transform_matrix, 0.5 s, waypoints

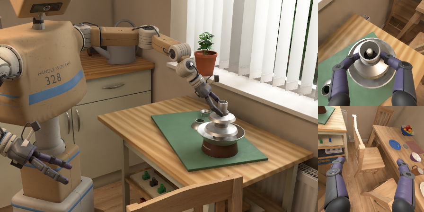R 359 -423 261, 82 28 -50, 46 -84 28, 126, tips 0 -74 146, 0 74 147. L 652 305 199, 67 4 -74, 5 -100 -1, 44, tips 0 30 145, 0 -31 146. Base. Camera 857 -1149 776, -29 89 -36, 95 32 1
right matrix: 0.342 0.465 0.817 0.359 0.463 -0.840 0.284 -0.423 0.818 0.281 -0.502 0.261; gripper: 0.126; thumb: 0.000 -0.074 0.146; index: 0.000 0.074 0.147
left matrix: 0.740 0.048 0.671 0.652 0.027 -0.999 0.042 0.305 0.672 -0.013 -0.741 0.199; gripper: 0.044; thumb: 0.000 0.030 0.145; index: 0.000 -0.031 0.146
base: 0.000 0.000 0.000

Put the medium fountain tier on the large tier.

right matrix: 0.341 0.464 0.817 0.359 0.463 -0.840 0.284 -0.423 0.818 0.282 -0.501 0.261
left matrix: 0.743 0.048 0.667 0.652 0.023 -0.999 0.046 0.305 0.669 -0.019 -0.743 0.187; gripper: 0.029; thumb: 0.000 -0.002 0.133; index: 0.000 0.015 0.124
base: 0.000 0.000 -0.001
